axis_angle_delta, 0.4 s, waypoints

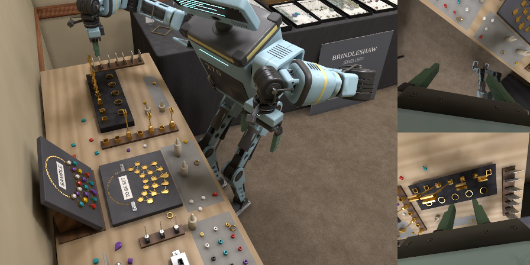R 462 -445 242, 2 -1 -100, -36 -93 0, 40. L 382 428 290, 0 0 -100, 0 -100 0, 110. Base. Camera 1048 871 1033, -50 -54 -68, -74 67 2

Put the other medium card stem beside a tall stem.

right position: 3.5 15.2 -1.7; rotation: 0.99 0.14 -0.03 0.6
left position: 0.0 0.0 0.0
base: 0.0 0.0 0.0
